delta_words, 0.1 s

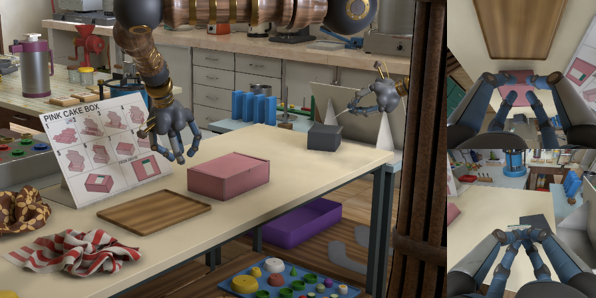R 474 548 2322, -77 46 44, 63 63 45, 1, tips 0 -9 179, 11 1 179, 0 12 178, -11 1 180. L -127 578 1845, 22 93 30, -97 24 -3, 34, tips 0 27 179, 27 0 179, 0 -27 179, -27 0 179. Base. Camera 734, 0 29 96, 100 0 0

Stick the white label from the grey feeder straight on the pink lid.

R left 31 down 1 near 24 tipnear 1 cw 2 tipright 1 close 1t500509495i488499493m500488493r515499491 L up 1 tipaway 0 open 1t500500500i500500500m500500500r500500500 B500500500
